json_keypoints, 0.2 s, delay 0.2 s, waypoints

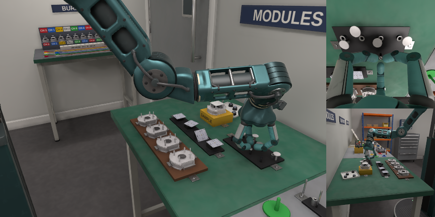R 496 -199 27, 0 0 -100, -65 -76 0, 12, tips 0 -15 136, 12 7 136, -13 7 136. Base. Camera -45 -535 429, 52 75 -42, 82 -58 -2
{"arm": {"points": [496.3, -198.7, 146.9, 506.3, -186.1, 26.9, 485.4, -210.9, 27.0], "thumb": [0.0, -14.8, 136.4], "index": [12.3, 7.1, 135.9], "middle": [-12.6, 7.3, 136.0]}, "base": [0.0, 0.0, 0.000]}

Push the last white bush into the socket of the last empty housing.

{"arm": {"points": [495.5, -198.2, 134.9, 506.4, -186.2, 14.9, 485.4, -210.9, 14.9], "thumb": [0.0, -14.9, 136.4], "index": [12.3, 7.5, 136.1], "middle": [-12.6, 7.6, 136.0]}}
